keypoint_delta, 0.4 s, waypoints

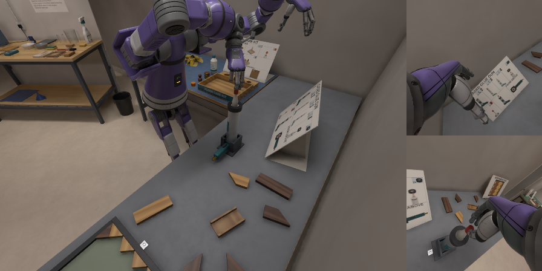R 130 366 714, 1 100 0, 3 0 -100, 16, tips 15 32 124, 24 62 125, 6 64 125, -10 43 56. L 380 213 892, 0 100 0, -74 0 68, 96, tips 15 12 123, 21 -106 124, 4 -106 125, -13 -107 122. Base. Camera 1546, -2 67 74, 100 3 0

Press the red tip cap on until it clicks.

R445440475498500543502500459t500477501i500522501m500519501r500498508 L500500500
